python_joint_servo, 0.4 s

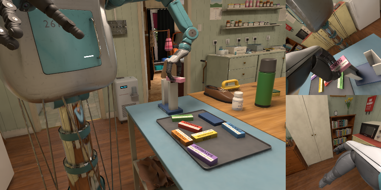R joints 102 32 -108 142 -135 112 7, 412 -147 431, 64 29 -71, 42 -91 0, 96, tips 15 -12 123, 21 106 124, 4 106 125. L joints 4 105 -63 98 151 -53 -144, 150 499 210, 1 2 -100, 13 99 2, 31, tips 15 -24 124, 21 -70 125, 4 -71 125. Torso joints 507. Base. Camera 720 -245 416, -71 64 -30, 68 73 -7
right.servo_j([1.785, 0.560, -1.877, 2.478, -2.361, 1.963, 0.115])
right.gripper.move(0.096)
right.move_thumb(0.015, -0.012, 0.123)
right.move_index(0.021, 0.106, 0.124)
right.move_middle(0.004, 0.106, 0.125)
left.servo_j([0.066, 1.840, -1.094, 1.706, 2.637, -0.921, -2.507])
left.gripper.move(0.031)
left.move_thumb(0.015, -0.024, 0.124)
left.move_index(0.021, -0.070, 0.125)
left.move_middle(0.004, -0.071, 0.125)
torso.move(0.507)
base.move(0.000, 0.000, 0.000)

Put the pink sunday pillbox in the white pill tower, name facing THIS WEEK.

right.servo_j([1.781, 0.559, -1.883, 2.475, -2.368, 1.960, 0.115])
left.servo_j([0.188, 1.864, -1.299, 1.685, 2.496, -1.002, -2.753])
left.gripper.move(0.017)
left.move_thumb(0.016, -0.038, 0.121)
left.move_index(0.021, -0.061, 0.123)
left.move_middle(0.004, -0.068, 0.124)
torso.move(0.509)
